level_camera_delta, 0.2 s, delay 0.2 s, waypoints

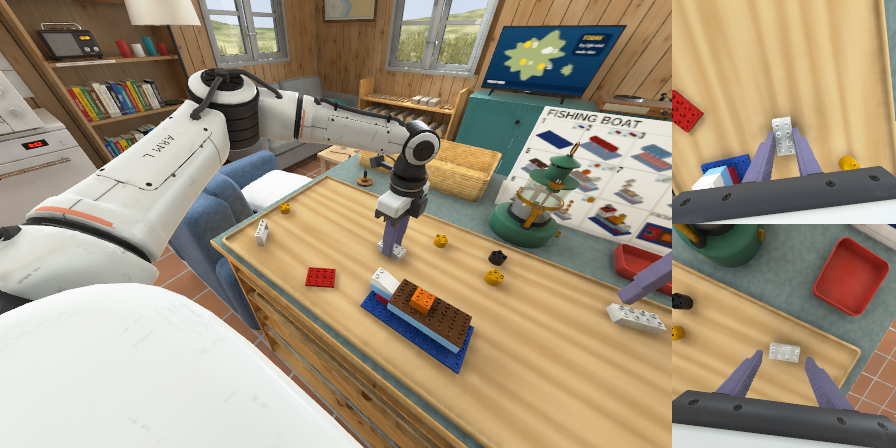R 569 362 205, 0 100 0, 93 0 -36, 77. L 139 406 384, 0 100 0, 69 0 72, 30. Base. Camera 432, 0 65 76, 100 0 0

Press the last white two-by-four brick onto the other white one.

R500500500 L500491500500500500485 B500500500
